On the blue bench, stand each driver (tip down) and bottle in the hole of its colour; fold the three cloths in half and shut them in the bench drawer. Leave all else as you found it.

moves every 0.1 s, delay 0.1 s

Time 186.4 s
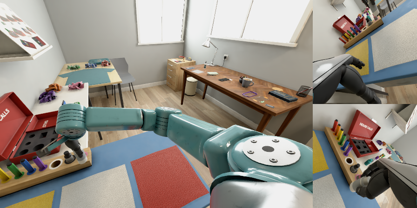C532 R416605327504600498430504571025t515524624i521564625m504564625e498572331 L426632249502600498576497435096t515512623i521394624m504394625e456621174 E450532

R464503497
R467503504
R469505506
R471505508
R473506509
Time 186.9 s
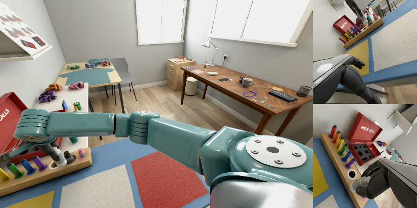C532 R399606327504600498432504573025t515524624i521564625m504564625e486569323 L426631249502600498576497435096t515512623i521394624m504394625e455621174 E450532

R479507510
R484508511
R489510511
R492510509
R496508505
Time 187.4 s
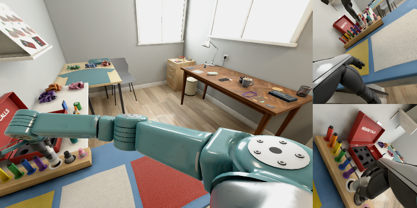C532 R389610332504600498432504573025t515524624i521564625m504564625e477566316 L426631249502600498576497435096t515512623i521394624m504394625e455621174 E450532

R498506502
hold
hold
hold
hold
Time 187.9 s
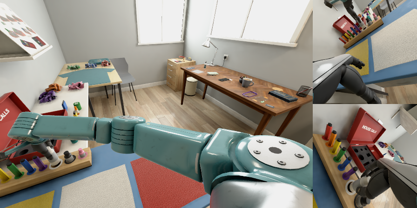C532 R388613333504600498431504573025t515524624i521564625m504564625e476567315 L426631249502600498576497435096t515512623i521394624m504394625e455621174 E450532

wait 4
R499501499
R499502497
R499502497
R500502499
R500503500
R500504500
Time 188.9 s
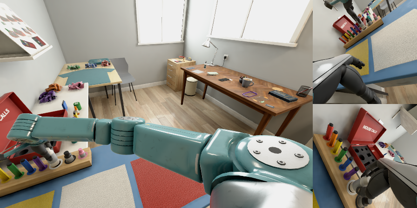C532 R387614332503600498431504573025t515524624i521564625m504564625e476567314 L426631249502600498576497435096t515512623i521394624m504394625e455621174 E450532

R500504500
R500503501
R500503501
R500504500
hold
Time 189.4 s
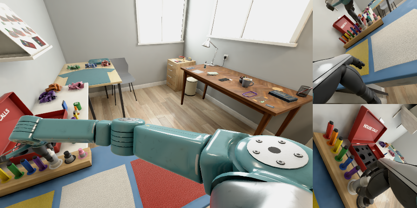C532 R387616332504600498431504573025t515524624i521564625m504564625e476568314 L426631249502600498576497435096t515512623i521394624m504394625e455621174 E450532

hold
hold
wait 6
R500503500
R500506500
R500508500
